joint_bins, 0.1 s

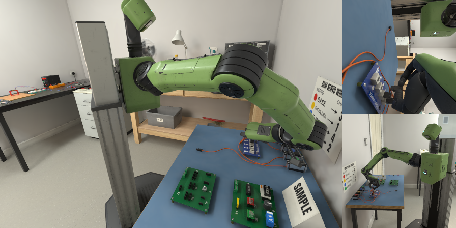R joints -44 106 83 79 -10, 401 -371 58, 55 58 -61, -65 75 13, 2, tips 17 34 106, 18 57 108, 7 45 62, -10 43 55. Torso joints 502. Base. Camera -115 -754 405, 36 85 -38, 91 -41 -5

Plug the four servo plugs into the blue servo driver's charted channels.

128 128 128 128 128 1 128 128 128 128 128 128 128 128 128 128 128 128 128 128 128 128
